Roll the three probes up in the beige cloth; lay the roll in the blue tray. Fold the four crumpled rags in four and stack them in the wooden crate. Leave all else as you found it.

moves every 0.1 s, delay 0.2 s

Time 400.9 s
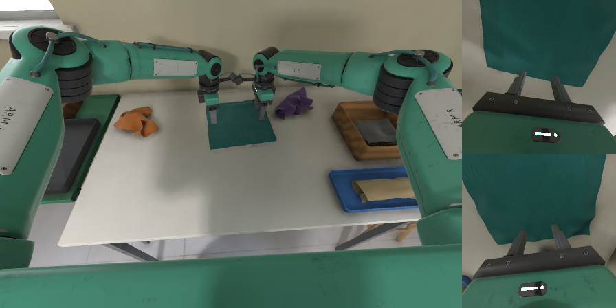C553 R532638404500600500482500598054e590558334 L485638395500600500518500402055e425548331 E497553

R509515497 L507516498
R505514497 L503515498
R501512499 L500514499
R499507499 L499508499
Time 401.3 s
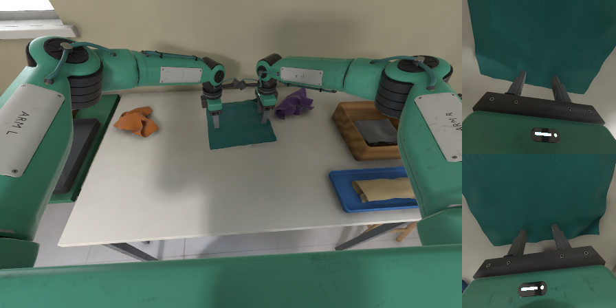C553 R535644403500600500483500598054e592561334 L488644395500600500517500402055e428553331 E497553

hold
hold
R500506499499500500493 L500504499500500500493
hold
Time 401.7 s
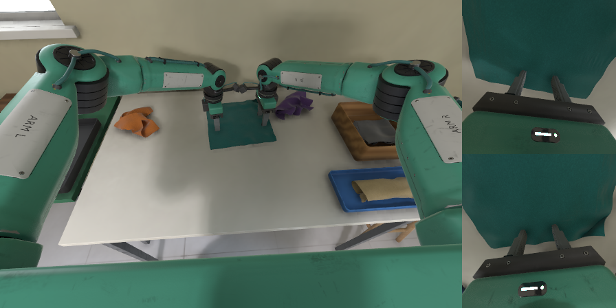C553 R536645404500600500483500598054e591562335 L488647395500600500518500402055e428554332 E497553

hold
hold
R500506498500500500495 L500504499500500500494
hold
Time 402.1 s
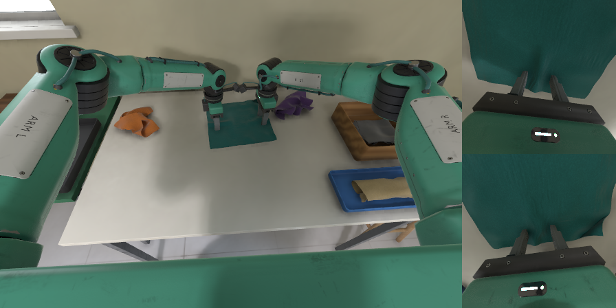C553 R536645404500600500483500598048e591562335 L488646395500600500518500402048e428555333 E497553

R500506498499500500493 L499504499500500500494
hold
R500506499500500500494 L499504499500501500494
hold
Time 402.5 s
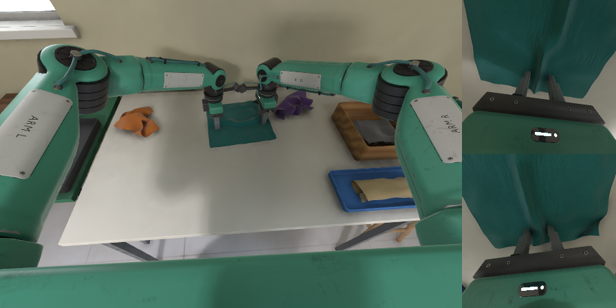C553 R536645404500600500483500598036e591562335 L488646395500600500518500402037e428555333 E497553

R500506498499500500494 L500504499500500500494
hold
R500506498500500500494 L499504499500500500494
hold
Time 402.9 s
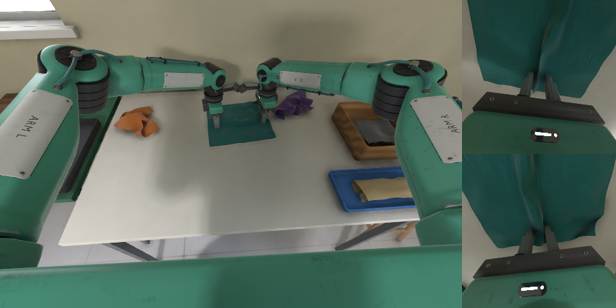C553 R536645404500600500483500598020e591562335 L488646396500600500517500402020e429555333 E497553

R500506498499500500494 L499504499500500500494
hold
R500506499500500501494 L500504499500500500494
hold
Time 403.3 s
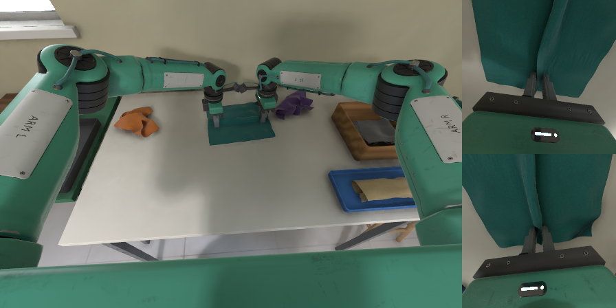C553 R536645404500600500483500599008e591562335 L488646396500600500517500402008e428555333 E497553

R500506498499500500495
L499504499500500500495
R500505499 L499503499
hold
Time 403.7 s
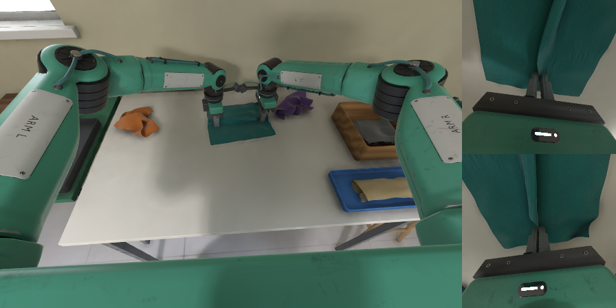C553 R536645404500600500483500599002e591562335 L488646395500600500517500402002e429554332 E497553

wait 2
R500496499 L499494499e502496500
R500487499 L499485499e501491500
R499479499e500488500 L500477499e499488499
R499475497 L500474498e498490499
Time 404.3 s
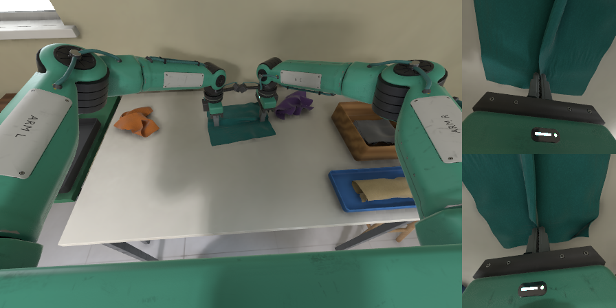C553 R536644404500600500483500599002e592561334 L488645395500600500517500402002e428552332 E497553

R499474497 L499474499e499490499
R500476498 L499476500500501500500e501490499
R499476497500502500500 L499476500500502500500
R499474496500503500500 L498475500500503500500
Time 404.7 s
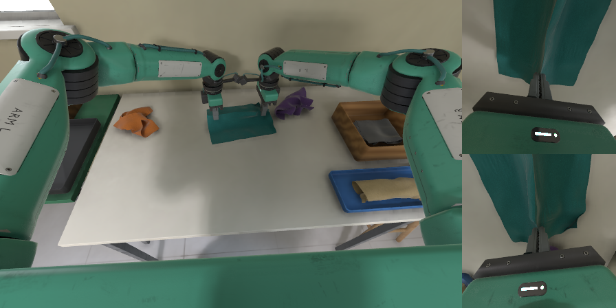C553 R535633403500600500483500599002e593555333 L488634395500600500517500401002e427546331 E497553

R498473495500504500500 L497473500500504499500
R497473494500504500500 L497473501500504499500
R498473494500504499500 L496473501500504500500e501489498
R498473495500504500500 L497473501500504500500
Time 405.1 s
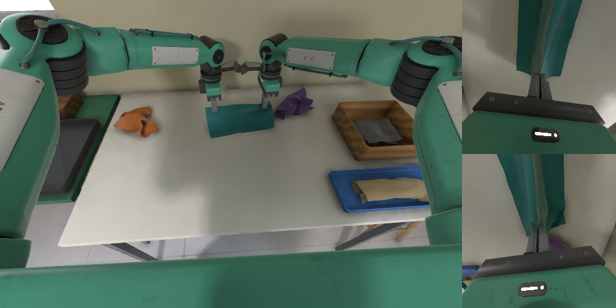C553 R535624402499600500487500599002e595549332 L487625396500600500512500401002e424541330 E497553

R498473494500505500500 L497472501500505500500
R498474494500504500500 L497475501500504500500
R498484496 L498484500500503500500
R499494498500501500500 L499494499
